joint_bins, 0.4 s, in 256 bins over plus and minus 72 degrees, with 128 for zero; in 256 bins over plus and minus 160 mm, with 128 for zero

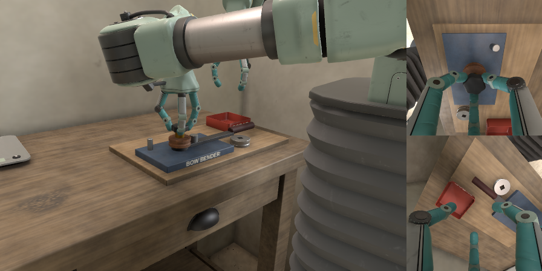R joints 95 32 -88 88 -125 116 107, 550 -174 173, 0 0 -100, 0 100 0, 75, tips 0 -46 147, 40 23 146, -40 23 146. L joints 78 20 -77 88 -144 122 45, 535 75 92, 0 0 -100, 93 37 0, 32, tips 0 24 145, 20 -11 145, -21 -13 146. Torso joints 416. Base. Camera -9 635 331, 61 -73 -32, -76 -65 3

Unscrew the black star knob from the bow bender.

128 128 128 128 128 128 128 136 128 128 128 128 128 128 128 128 128 128 128 128 128 127 129 210 30 128 128 128 128 128 128 127 128 128 127 128 128 128
